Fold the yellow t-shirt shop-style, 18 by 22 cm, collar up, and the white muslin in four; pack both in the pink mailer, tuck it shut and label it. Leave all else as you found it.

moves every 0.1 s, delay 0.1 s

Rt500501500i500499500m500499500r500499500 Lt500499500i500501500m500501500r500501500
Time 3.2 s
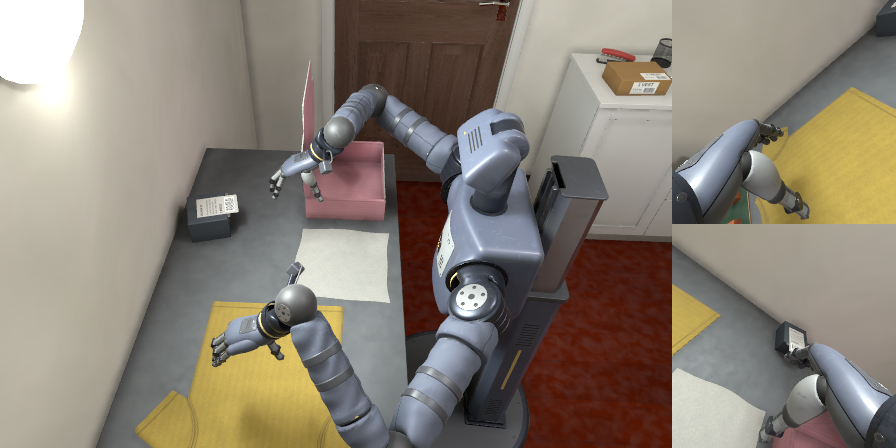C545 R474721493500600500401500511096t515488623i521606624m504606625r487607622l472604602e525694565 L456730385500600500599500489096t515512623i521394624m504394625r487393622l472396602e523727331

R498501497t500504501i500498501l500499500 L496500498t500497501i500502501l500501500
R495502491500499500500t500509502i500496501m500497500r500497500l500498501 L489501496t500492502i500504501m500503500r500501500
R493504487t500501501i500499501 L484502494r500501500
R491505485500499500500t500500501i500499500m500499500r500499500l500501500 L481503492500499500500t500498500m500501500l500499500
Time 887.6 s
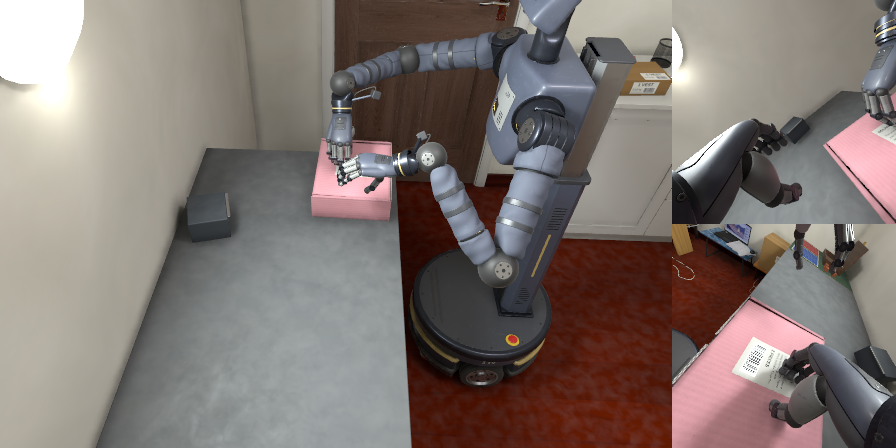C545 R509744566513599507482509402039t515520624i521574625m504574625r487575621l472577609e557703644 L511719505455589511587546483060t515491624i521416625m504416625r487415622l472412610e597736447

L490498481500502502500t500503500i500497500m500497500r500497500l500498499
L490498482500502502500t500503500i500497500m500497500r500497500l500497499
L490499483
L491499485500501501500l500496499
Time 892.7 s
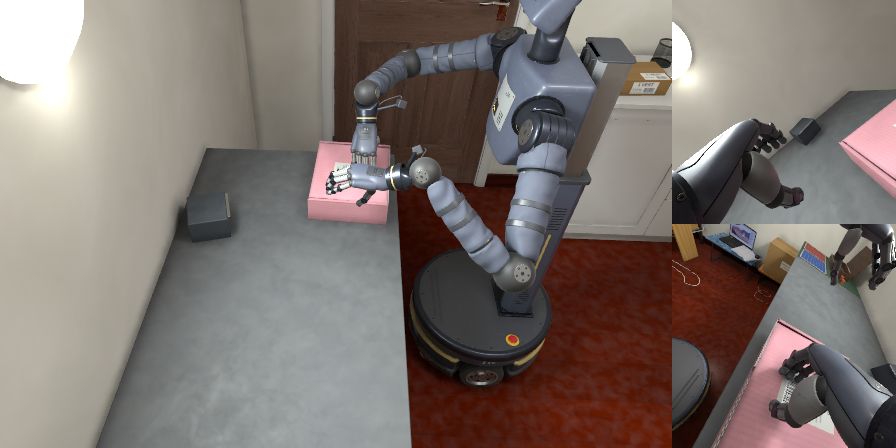C545 R527745554514599507483509402039t515520624i521574625m505574625r487576622l472577609e558707644 L506717492452587512584550479070t515496624i521411625m504411625r487411622l473408608e602731439

R488507502r500499500
R488506502m498510503
R487506502m498509503
R488507502m497507502
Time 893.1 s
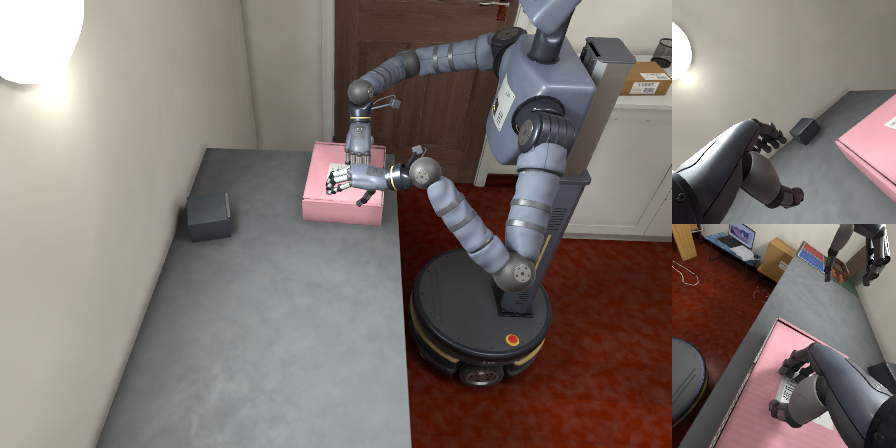C545 R522745555514599507483509402041t515520624i521574625m505578626r487575622l472577609e557707642 L505717492452587512584550479070t515496624i521411625m504411625r487411622l473408608e602731439

R488507503m497506502
R487507503m497505502
R486507503m498504502 L498501500
R487507503m498503502
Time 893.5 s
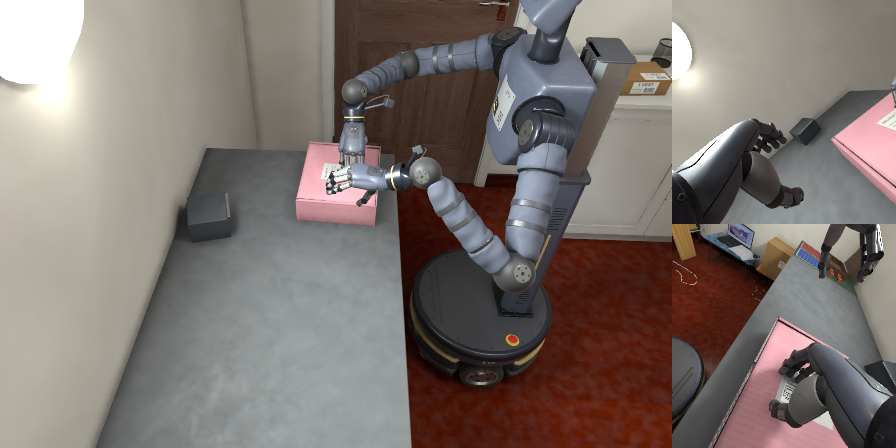C545 R517745555514599506483509402041t515520624i521574625m504578626r487575622l472577609e556706640 L506717492452587512584550479070t515496624i521411625m504411625r487411622l473408608e602731439

R487507504m498503502
R487507504m498503502
R487506504m499503502
R487506504m499503502
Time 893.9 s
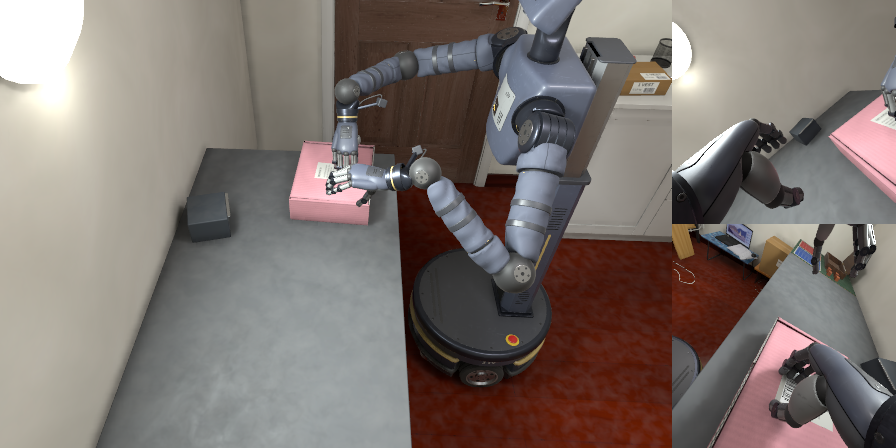C545 R513745555514599506483509402040t515520624i521574625m503576626r487575622l472577609e555705638 L505717492452587512584550479070t515496624i521411625m504411625r487411622l473408608e602731439

R487506503
R487507504
R488507506m499504502
R492507510
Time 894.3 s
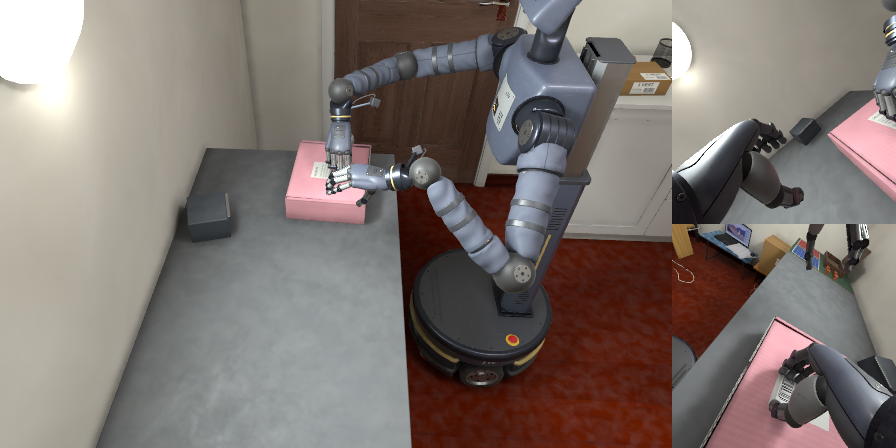C545 R508745556514599507483509402039t515520624i521574625m504574626r487575622l472577609e554705635 L506717492452587512584550479070t515496624i521411625m504411625r487411622l473408608e602731439

R496507514
R498507516m499504501
R499508516m500501501
R500508516m500498501
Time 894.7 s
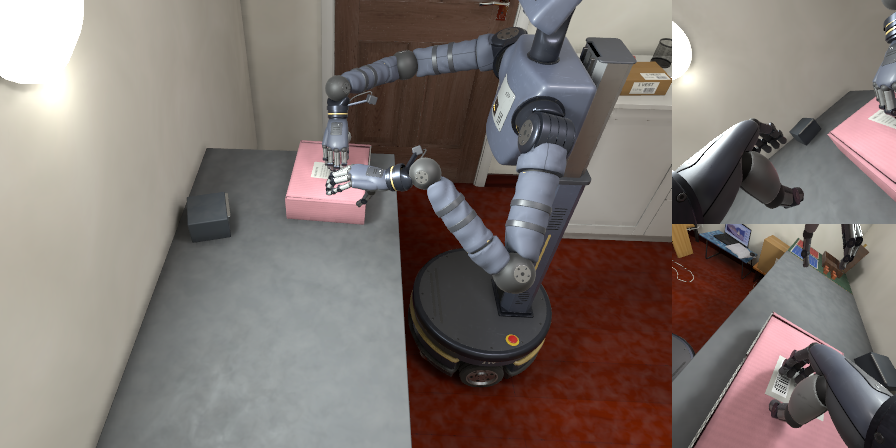C545 R506744559514599506483509402042t515520624i521574625m504579626r487575622l472577609e554704637 L505717492452587512584550479070t515496624i521411625m504411625r487411622l473408608e602731439

R501508516m500495501
R501508516m500494500
R502507516m500493500
R502507516m500494500
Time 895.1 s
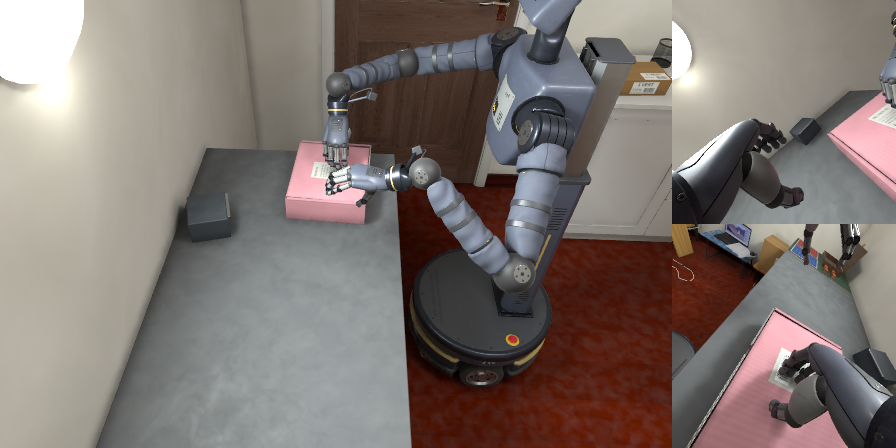C545 R506744564513599506483508402042t515520624i521574625m504579626r487575622l472577609e556705641 L505717492452587512584550479070t515496624i521411625m504411625r487411622l473408608e602731439

R503507514m500495500
R506507510m499496500
R510506506
R512506503
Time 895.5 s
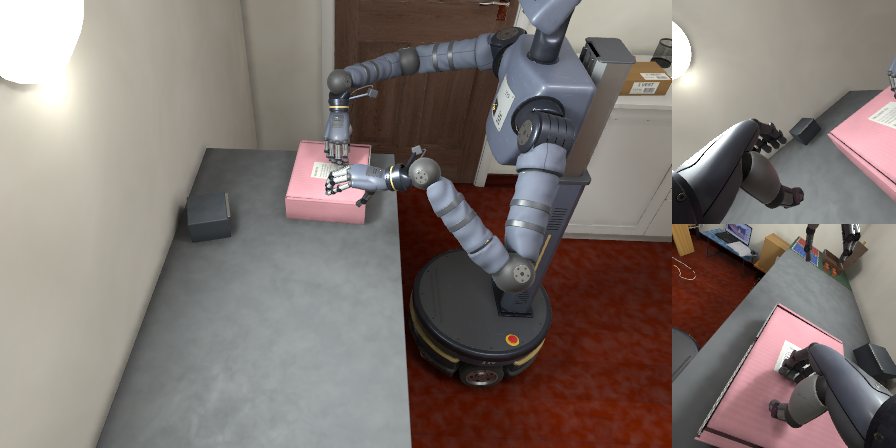C545 R507745569514599507483509402039t515520624i521574625m504573625r487575622l472577609e557705645 L505717492452587512584550479070t515496624i521411625m504411625r487411622l473408608e602731439

R512506502
R513506501m501501501r501500500
R513506500m501503501
R513506500m501504502
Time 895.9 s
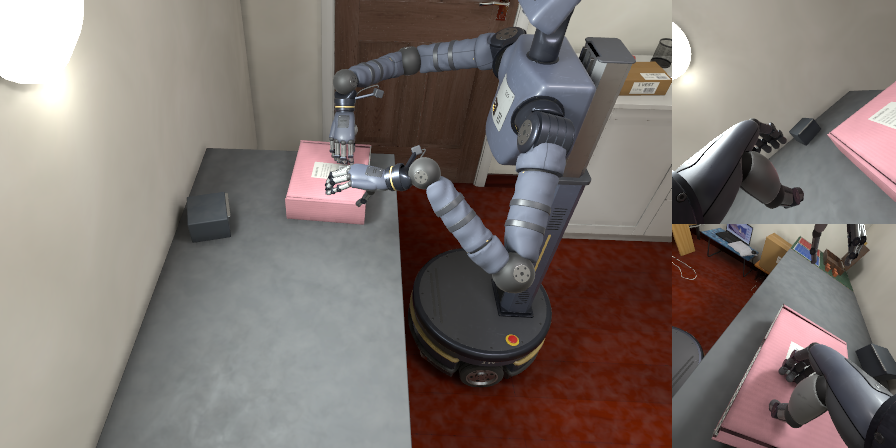C545 R512745569513599507483509402037t515520624i521574625m503570624r487575622l472577609e559706648 L505717492452587512584550479070t515496624i521411625m504411625r487411622l473408608e602731439

R513506500m501505502
R513506500m501506502
R513506500
R513507500m500507502
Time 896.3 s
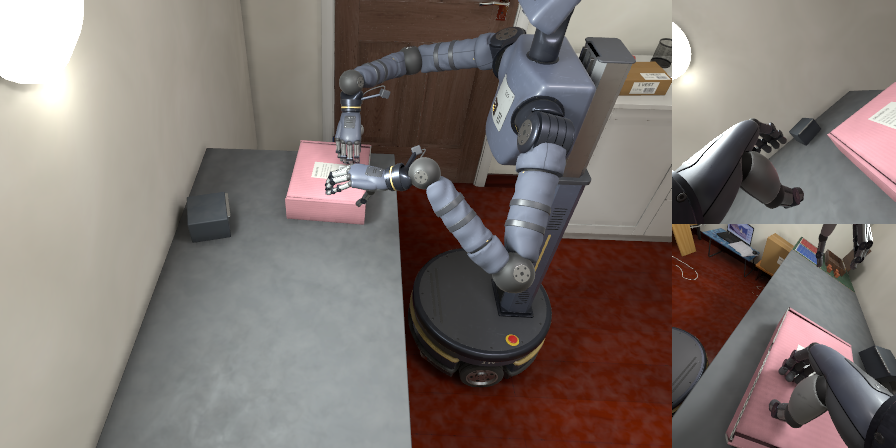C545 R516745569513599507482509402037t515520624i521574625m504571624r488574621l472577609e561707650 L505717492452587512584550479070t515496624i521411625m504411625r487411622l473408608e602731439

R513507500m500507503
R513507500m500507503
R512507500m501507503
R512507499m501508503
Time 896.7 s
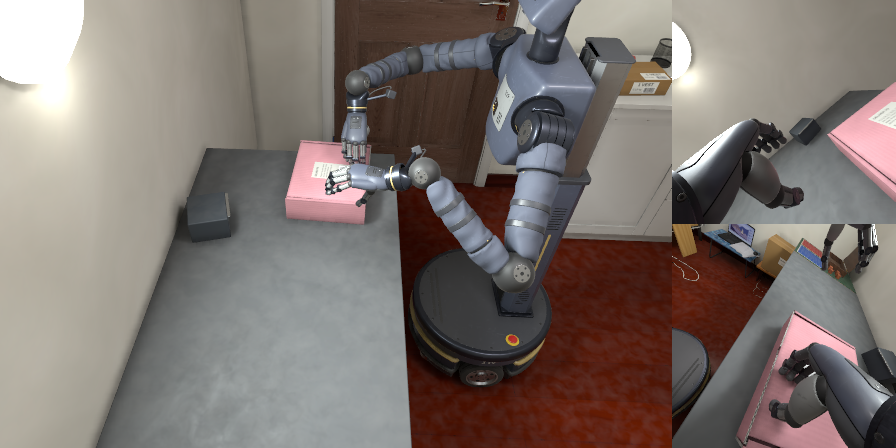C545 R521745569513599507482509402038t515520624i521574625m504572624r488575621l472577609e562708652 L505717492452587512584550479070t515496624i521411625m504411625r487411622l473408608e602731439

R512507499
R513507500m501508503
R513507500m501509503r499501500
R512507500
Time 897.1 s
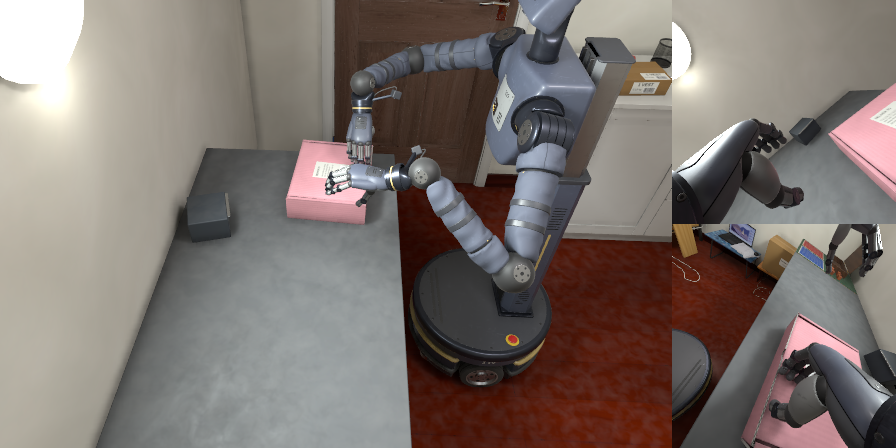C545 R524745568513599507482509402039t515520624i521575625m504573624r488575622l472577609e564708653 L505717492452587512584550479070t515496624i521411625m504411625r487411622l473408608e602731439

R511507500m500509504
R511507500
R511507500
Ri501499500r501499500
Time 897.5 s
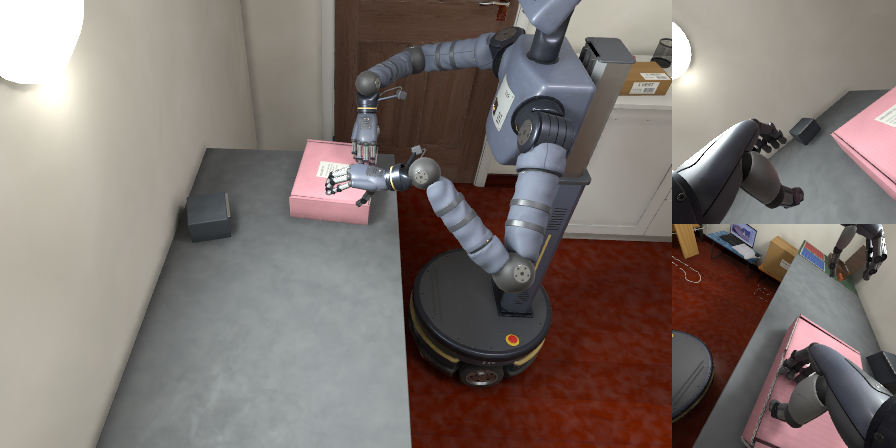C545 R528745568513599507482509402039t515520624i520575625m504574625r487575622l472577609e565709655 L505717492452587512584550479070t515496624i521411625m504411625r487411622l473408608e602731439

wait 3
Rm499508503
hold
hold
Ri501499500m499509503
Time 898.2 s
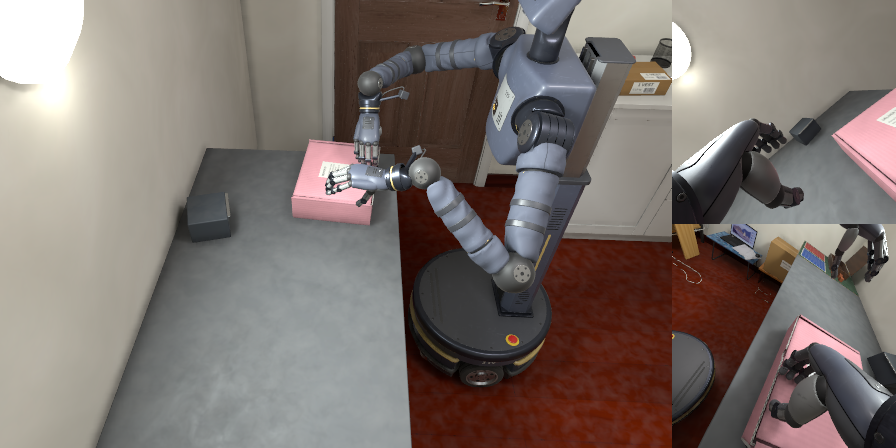C545 R529745568513599506482509402039t515520624i521574625m504574625r488574622l472577609e565709655 L505717492452587512584550479070t515496624i521411625m504411625r487411622l473408608e602731439

R502506501
R501501501
R499496500501499499500
R494493498501498499500
R489493496500498500500i500501500m500502501
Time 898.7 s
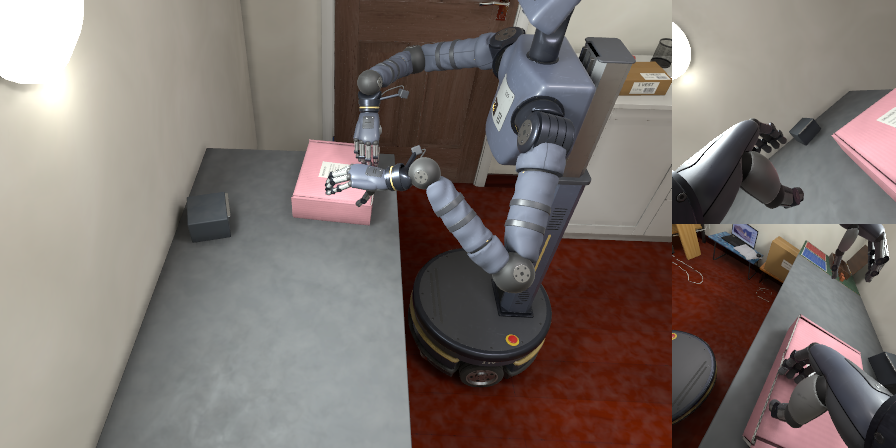C545 R529744568514599507483509402042t515520624i522574625m503579627r488574622l472577609e565709655 L505717492452587512584550479070t515496624i521411625m504411625r487411622l473408608e602731439

R486495495499498501500m501494498
R485497496499497501500m501492497
R484498496499497501500
R483499495499497501500
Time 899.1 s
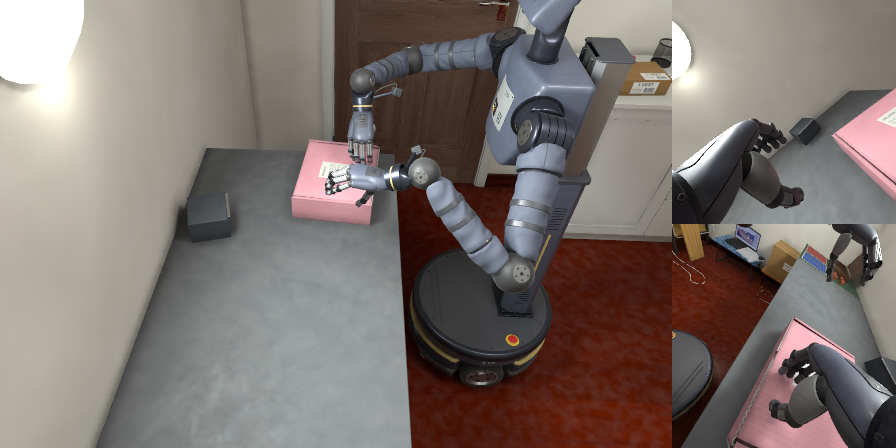C545 R524742566513599507487509401041t515520624i522574625m504577626r488574622l472577609e562707651 L505717492452587512584550479070t515496624i521411625m504411625r487411622l473408608e602731439

R483499494499497501500
R483499495499497502500
R483499495499497502500
R483500495499497501500
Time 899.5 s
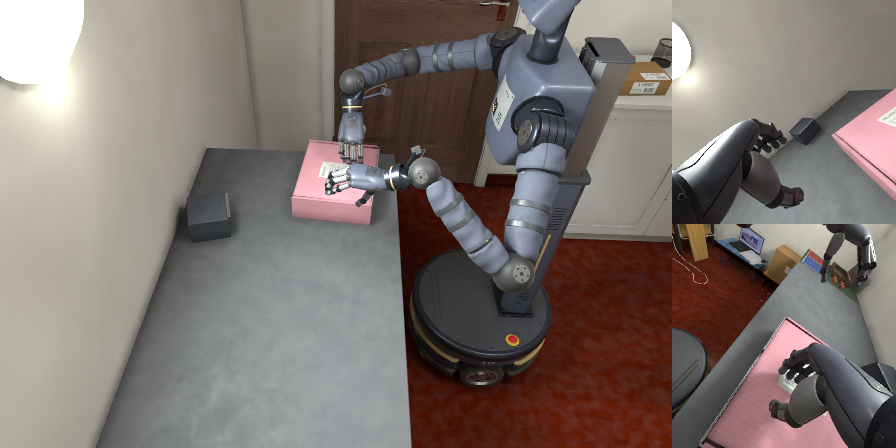C545 R516742564511599506491507401040t515520624i522575625m504575625r488574622l472577609e558706646 L505717492452587512584550479070t515496624i521411625m504411625r487411622l473408608e602731439

R482500495499497501500
R482501495499497501500
R483501495499497502500
R483501495499498502500
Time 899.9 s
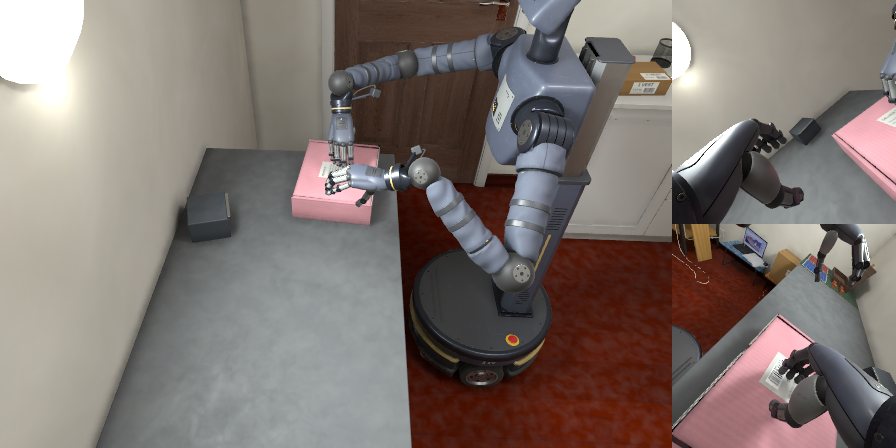C545 R508742561510599505496505400040t515520624i522575625m504575625r488574622l472577609e555705639 L505717492452587512584550479070t515496624i521411625m504411625r487411622l473408608e602731439

R483501495499498502500
R484502495499497501500
R484502495499497501500
R485502495499497501500
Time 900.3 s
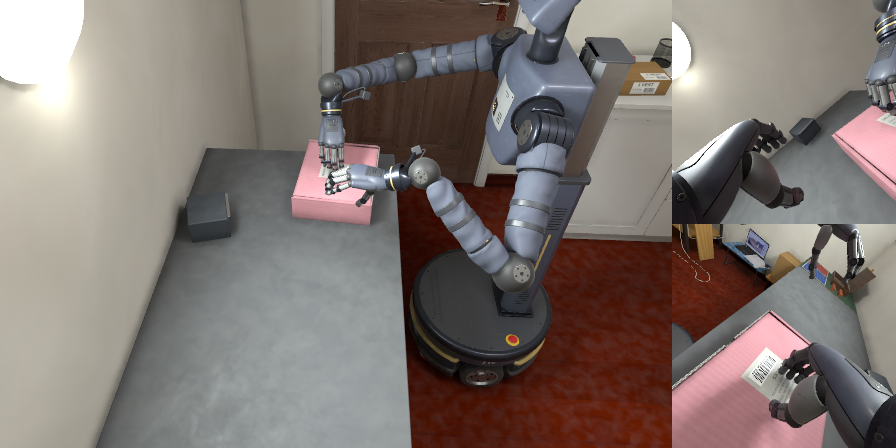C545 R501742559507600504500504400040t515520624i522575625m504575625r488574622l472577609e553704632 L505717492452587512584550479070t515496624i521411625m504411625r487411622l473408608e602731439

R486503496499498502500
R488505497499498502500
R491508498499498501500
R495509498
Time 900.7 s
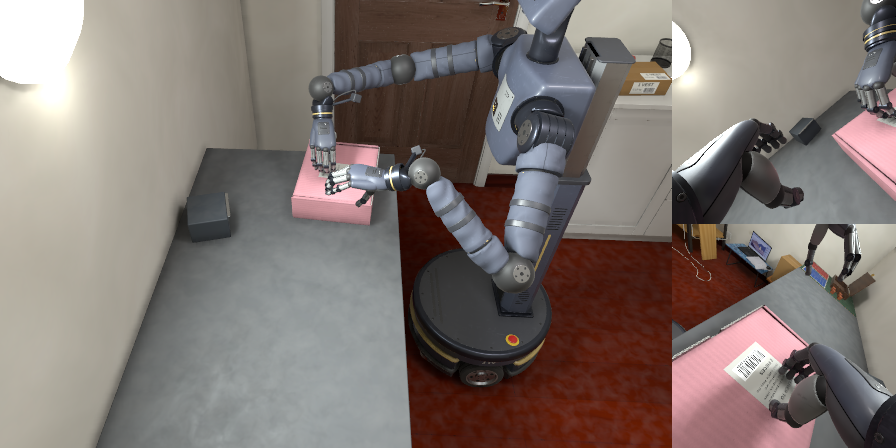C545 R494744557505600502503502400040t515520624i522575625m504575625r488574622l472577609e551703626 L505717492452587512584550479070t515496624i521411625m504411625r487411622l473408608e602731439

hold
R499504501
hold
Ri499500500m499502502
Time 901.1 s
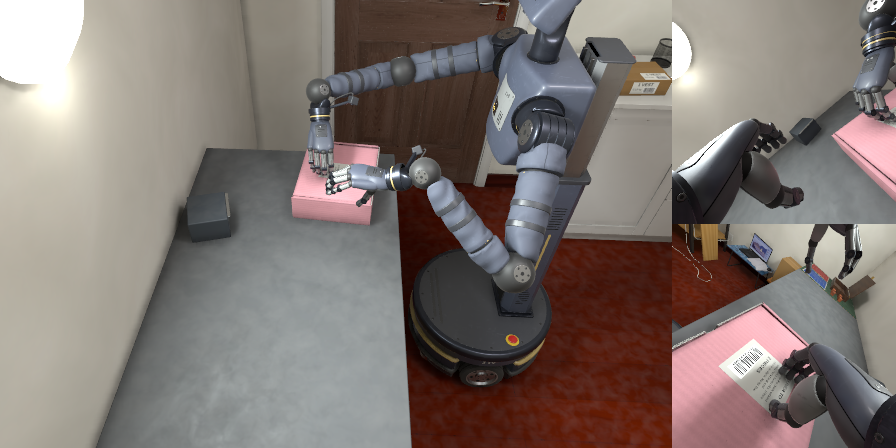C545 R493745556505600501504501400039t515520624i522575625m505573624r488574622l472577609e550703624 L505717492452587512584550479070t515496624i521411625m504411625r487411622l473408608e602731439

hold
R500507502
R499508502
Rm499503502
hold
Rm499504502
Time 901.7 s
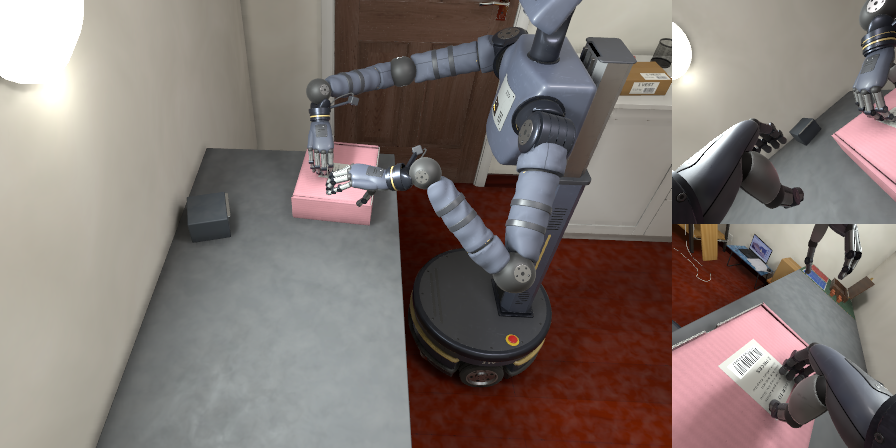C545 R493745556504600500505500400039t515520624i521575625m504573625r488574622l472577609e550703624 L505717492452587512584550479070t515496624i521411625m504411625r487411622l473408608e602731439

Rt500499501m499504503
Ri501499500m499505503
hold
R499508502
Rm499506503
Ri499500500
Rm499507503
Rt501498500
hold
Rm499507503
Rm499508503
Rt500501500
hold
Rm499508503
R499507502500501499500m499509503
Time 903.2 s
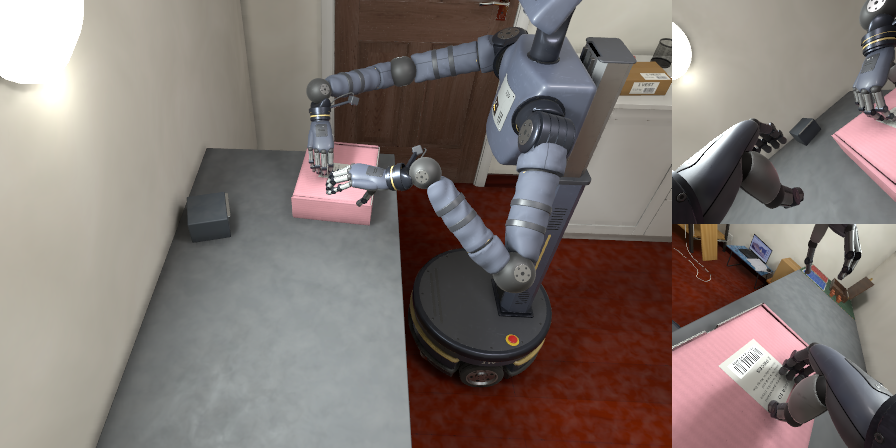C545 R493745556504600500505500400040t516519625i521574625m504573625r488574622l472577609e550703624 L505717492452587512584550479070t515496624i521411625m504411625r487411622l473408608e602731439

R498507502498501499500t499501500
R498508502497500500500
R498508501498500500500
R498507501498500500500m500505501
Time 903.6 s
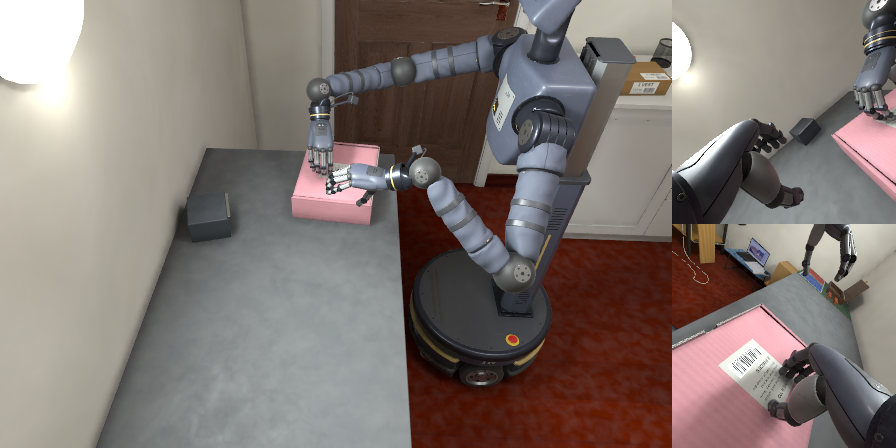C545 R493745556504600497504497400041t517520625i521574625m503577627r488574622l472577609e551704625 L505717492452587512584550479070t515496624i521411625m504411625r487411622l473408608e602731439

R498507501498500499500t497500499m500503500
Rm500500499
R499507501499500500500m501495498
R499507500499500500500t497502500i500499500m501496498
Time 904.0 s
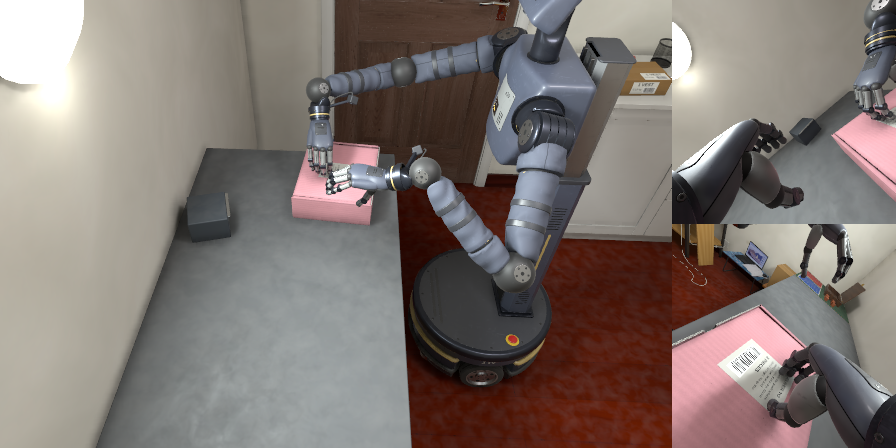C545 R492745557504600495504495400043t518519624i521574625m503581627r488574622l472577609e551705625 L505717492452587512584550479070t515496624i521411625m504411625r487411622l473408608e602731439

Rt498508499i500496499m501496498
Rt499514498i500493499m500496499
Rt499516498i500493499
Rt498496502i500504501m500499501
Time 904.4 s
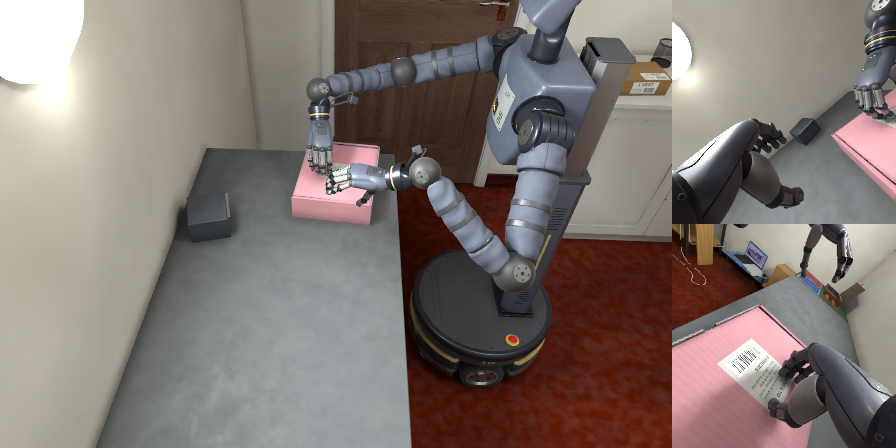C545 R492745557504600495504494400034t517523623i521570625m504575625r488574622l472577609e551705626 L505717492452587512584550479070t515496624i521411625m504411625r487411622l473408608e602731439

Rt498489502
Rt497486502
R500507502t498486502
R500503504t498486502 Lt500501500i500499500m500499500r500498500l500499500
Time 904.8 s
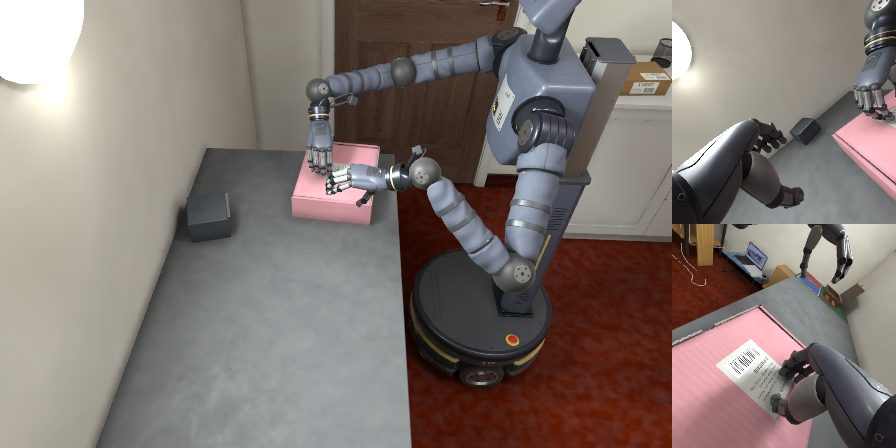C545 R492745556504600494504494400033t516526623i521573626m504574626r488574622l472577609e551705625 L505717492452587512584550479070t515496624i521411625m504411625r487411622l473408608e602731439

R501495506500501500500t498485502 L499499500
R502487508500503500500t498486501i500501500r500501500 L499498499t500502500i500498500m500498500r500498500l500499499
R505480509499504500500t500498500 L499498498
R507478511499504500500t501503499i500503500m500503500r500503500l500503500 L500498498t500503500i500497500m500497500r500498500l500497499
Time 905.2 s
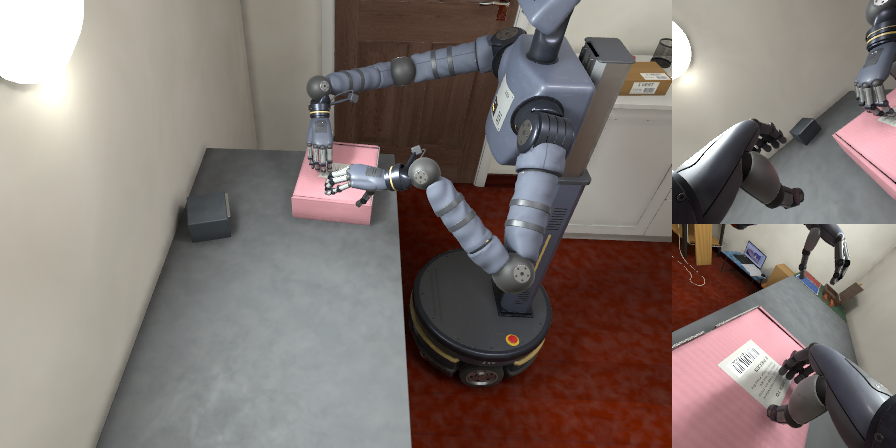C545 R492743558504600494502494400047t514512625i521574626m504574626r488575622l472577609e552705628 L505717492452587512584550479071t515496624i521410625m504410625r487409622l473409608e602730439

R509481515499506501500t501505499 L500497498t500502500i500498500
R511483518499508501500t501501500i500504500m500505500r500504500l500505500 L500497498t500503500i500498500m500497500r501497500l499495498
R512485521499509500500t500499500l500503500 L500498498
R512486522498509501500t500496500i500505500m500505500r500505500l500505500 L500498498t500502500i500497500m500498500r500498500l500497499
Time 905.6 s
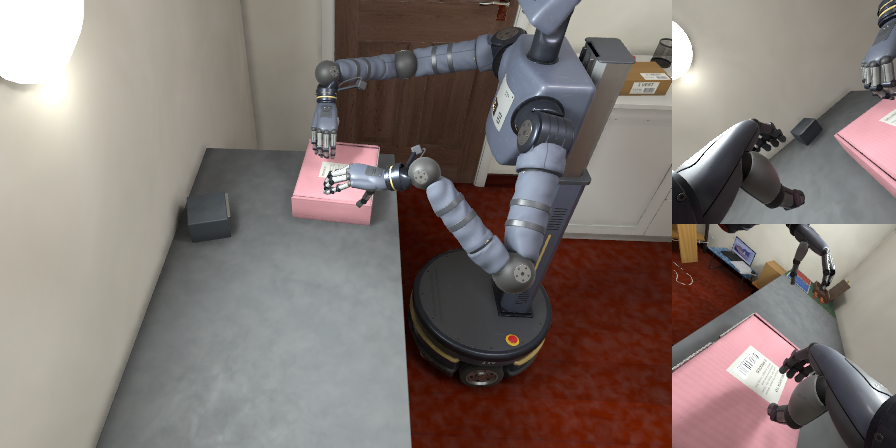C545 R496734564502600493493493400047t515515624i521577626m504578626r488578621l472580609e555704639 L505716491452587512584550479077t515499624i521407625m504407625r487407622l473406608e602730438

R513486522498509501500 L500497497i500498500
R513486522499509500500t500495500i500505500m500505500r500505500l500505500 L500497497t500502500i500497500m500498500r500498500l499496498
R513487523499510500500i500504500r500504500e517495530 L500497497
R514487524499510501500t500495500i500505500m500505500r500506500l500504499 L499498497t500503500i500497500m500497500r500497500l500497499
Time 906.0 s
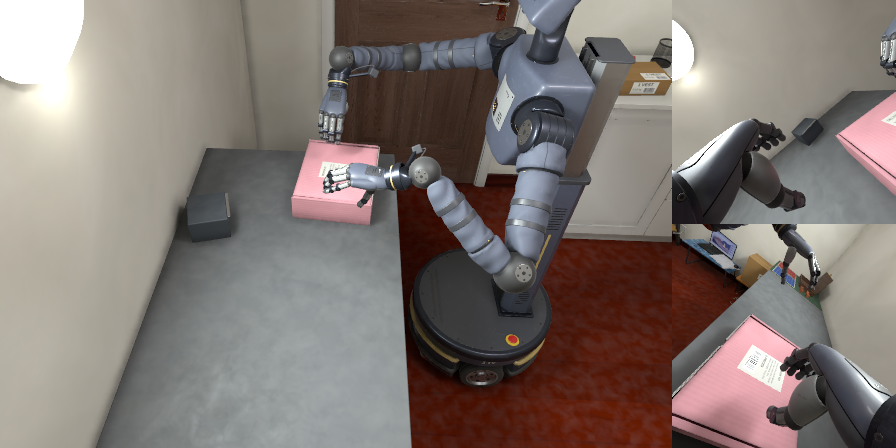C545 R502728574499600490479490403057t515511625i521582626m504583626r488583622l472586609e561705651 L505715490452587512584550479082t515501624i521405625m504405625r487405622l473404607e602729437

R514487525499510501500t500496500i500504500l500503499 L500497498
R514488525498510501500t500494500i500506500m500506500r500506500l500504499 L500497498t500503500i500498500m500497500r500497500l499495498
R515488525498511501500l500501500 L500497497
R515490525499511501500t500494500i500506500m500506500r500505500l500504499 L499497497t500502500i500498500m500497500r500497500l499497499
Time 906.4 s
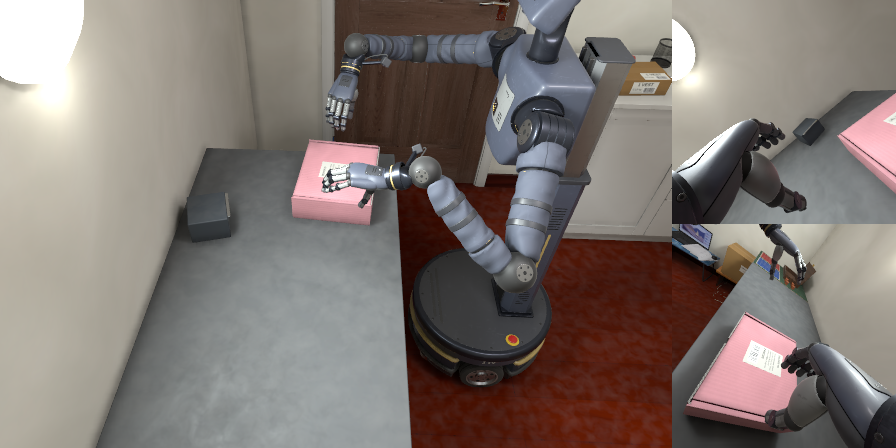C545 R507722584496599488465488407068t515506625i521588626m504588626r488589622l472591608e570703664 L505714489452587512584550479088t515505624i521402625m504402625r487402622l473403606e602728437

R514490525499510501500 L500497497
R514490525499510500500t500494500i500505500m500505500r500505500l500506498 L500497497t501502500i500498500m500498500r500498500l500498499
R515491525499511500500 L500498498
R515492525498511501500t500495500i500505500m500505500r500505500l500505498 L500498498t500502500i500498500m500498500r500498500l500497498
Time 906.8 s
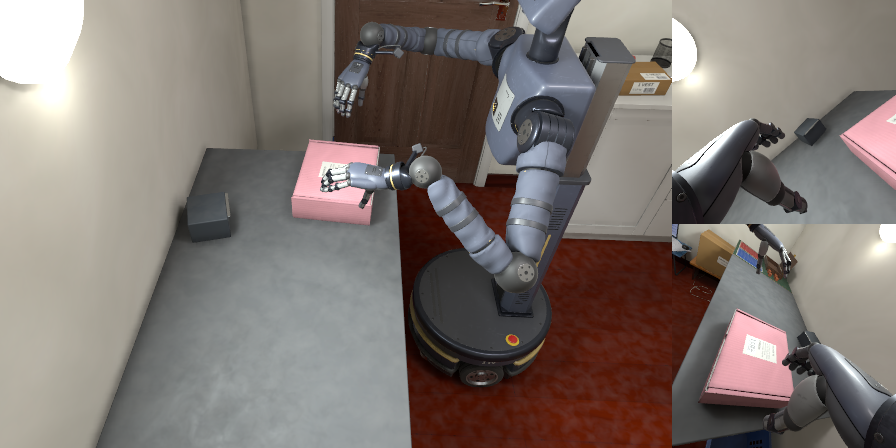C545 R514717595492599487450485415081t515499625i521595626m504595626r488595622l473595607e580701675 L504712487452587512584550479093t515507624i521399625m504399625r487399622l472401605e602727436

R514493524498510501500 L500497497
R514493524499509501500t501496500i500504500m500505500r500505500l500503498 L500497497t500502499i500498499m500497500r500497500l500498499
R513493523499509501500 L499497498i500499500
R513494522499510501500t500496499i500503499m500504499r500505500l499504498 L499498498t500502499i500498499m500498500r500498500l500496498
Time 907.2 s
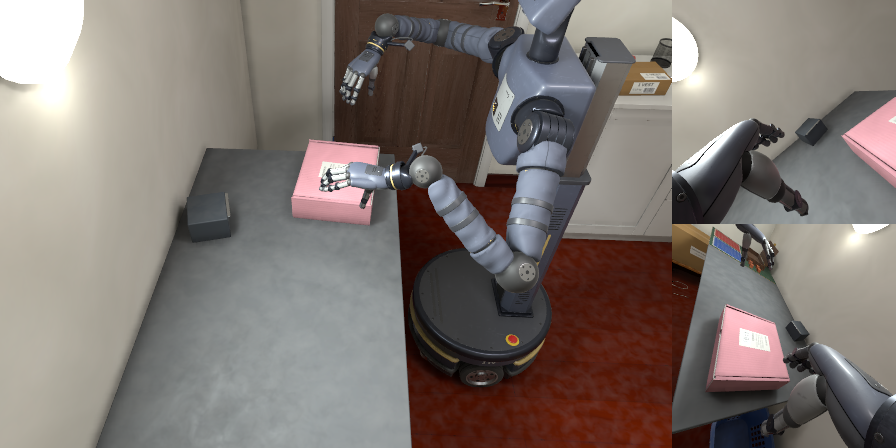C545 R520714606489598487437482424092t515494625i521601626m504600626r488600622l473599605e593697684 L504711486452587512584550479096t515509624i521397625m504397625r487396622l472400605e602726435

R513495521499509500500t500497499i500502499r500503500 L500498498l500498499
R512495521499509501500t500496499i500504499m500504500r500504500l499506497 L500498498t500502500i500498500m500498501r500498500l500498499
R511496520499508501500 L500498498m500498500
R509496516499507500500 L500498498
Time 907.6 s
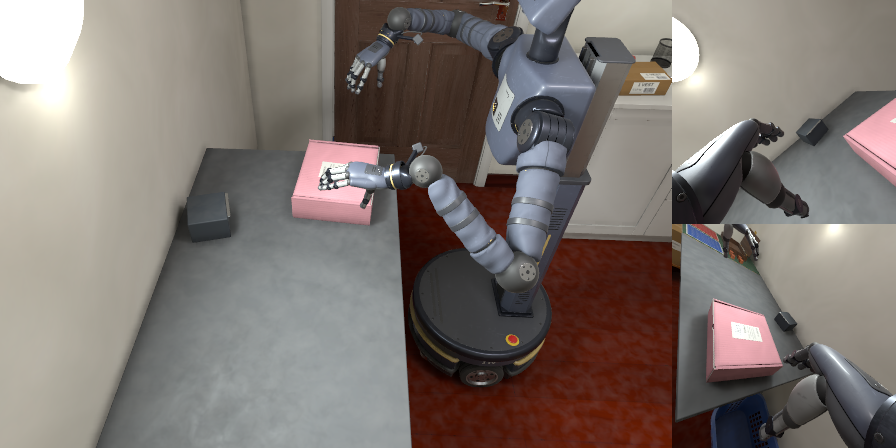C545 R525712616485598487427480434096t515489623i521601626m504604625r488605622l472603603e606692690 L504710485452587512584550479096t515511623i521395624m504395625r487394622l472396603e602725435

R505498508
hold
hold
hold
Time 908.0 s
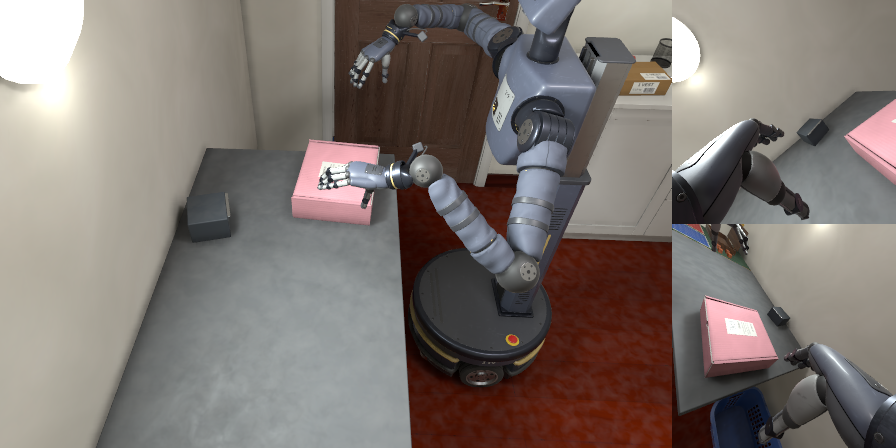C545 R527710620484598487423479439096t515488623i521604625m504606625r488607622l472605602e612688692 L504710485452587512584550479096t515512623i521396625m504393625r487393622l472395602e602725434

hold
hold
L501499500
L502499500
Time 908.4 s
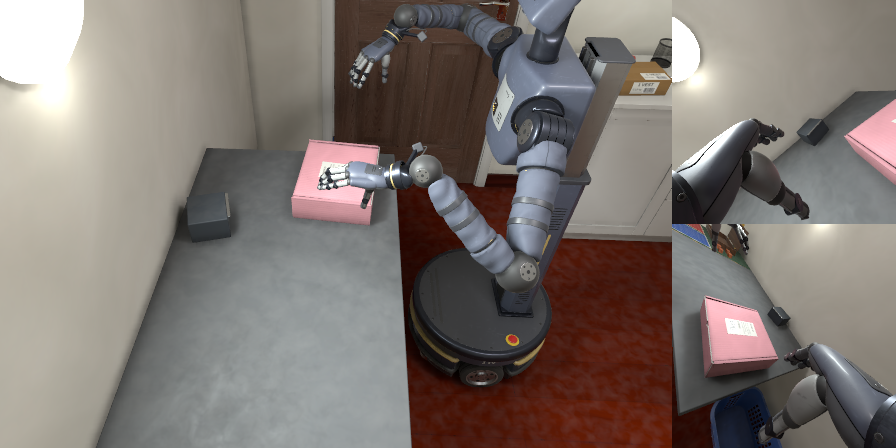C545 R527710620484598487424480439096t515488623i521604625m504606625r488607622l472605602e612688692 L504710485452587512584550479096t515512623i521396625m504393625r487393622l472395602e602725434

hold
hold
hold
hold
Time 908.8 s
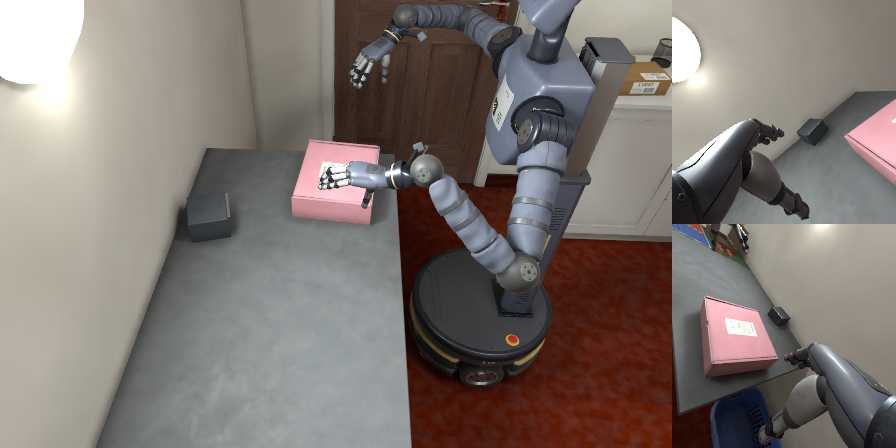C545 R527710620484598487424480439096t515488623i521604625m504606625r488607622l472605602e611688692 L505710485452587512584550479096t515512623i521396625m504393625r487393622l472395602e602725434

hold
hold
hold
hold
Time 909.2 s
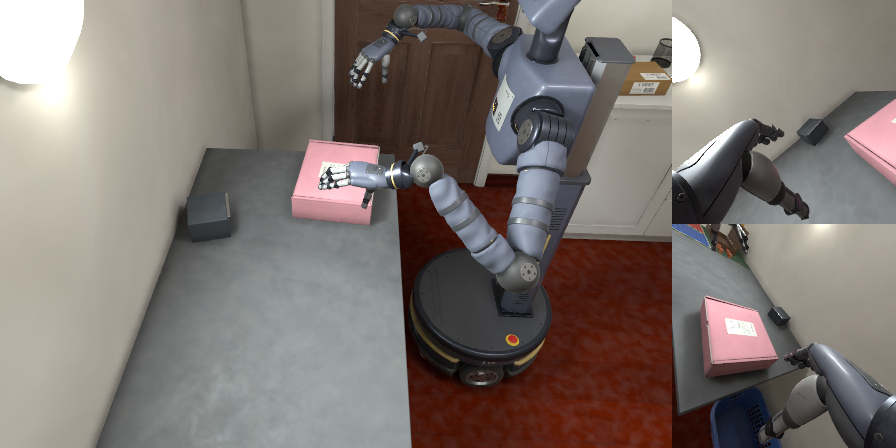C545 R527710620484598487424480439096t515488623i521604625m504606625r488607622l472605602e611688692 L505710485452587512584550479096t515512623i521396625m504393625r487393622l472395602e602725434

hold
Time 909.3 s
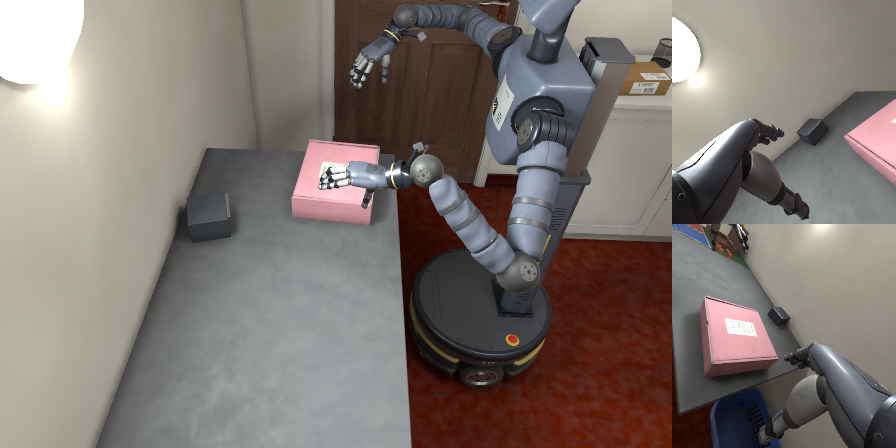C545 R527710620484598487424480439096t515488623i521604625m504606625r488607622l472605602e611688692 L505710485452587512584550479096t515512623i521396625m504393625r487393622l472395602e602725434

hold
hold
hold
hold
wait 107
done
